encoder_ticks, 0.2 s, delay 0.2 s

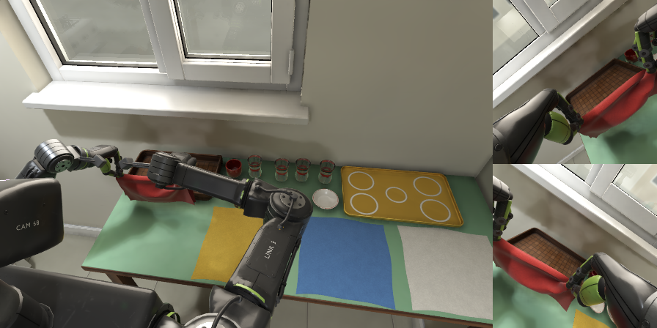R joints 76 17 -79 103 -142 84 -99, 515 41 150, 9 14 -99, 99 6 10, 0, tips 12 46 120, 22 44 123, 6 58 123, -10 43 56, -22 41 51. L joints 39 45 -26 117 42 -86 36, 513 232 152, 9 -8 -99, -99 7 -10, 0, tips 14 -41 122, 23 -44 123, 5 -50 122, -10 -43 56, -22 -42 51. Torso joints 377. Base. Camera -33 -301 819, 68 16 -71, 18 -98 -5
2916,2244,1152,3222,430,3007,918,0,12,46,120,22,44,123,6,58,123,-10,43,56,-22,41,51,2494,2554,1747,3375,2527,1070,2456,0,14,-41,122,23,-44,123,5,-50,122,-10,-43,56,-22,-42,51,377,0,0,2048

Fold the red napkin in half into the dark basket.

2907,2242,1143,3188,420,2975,906,0,18,62,112,18,32,117,5,51,119,-10,44,56,-21,41,51,2492,2542,1736,3337,2511,1099,2440,0,18,-62,112,19,-32,117,5,-43,118,-11,-43,56,-21,-41,51,377,0,0,2048
